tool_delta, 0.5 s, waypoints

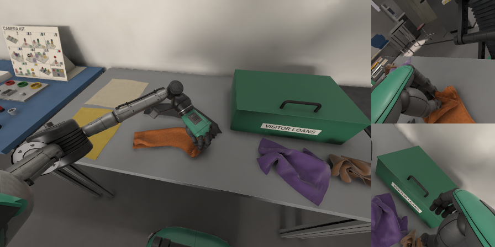R 439 195 200, 0 100 0, -2 0 100, 47, tips 15 16 124, 21 78 125, 4 78 125, -13 78 122, -27 80 109. L 38 448 286, 15 98 -15, -66 21 72, 2, tips 14 -36 125, 20 -53 126, 3 -52 126, -13 -48 121, -28 -49 110. Base. Head 12 40. Camera 478, -2 74 67, 100 3 0

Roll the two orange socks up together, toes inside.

R500500500500500500501t500500500i500500500m500500500r500500500l500500500 L500514484532501500498t504474490i500514494m502508496r500500500l500500500 B500500500
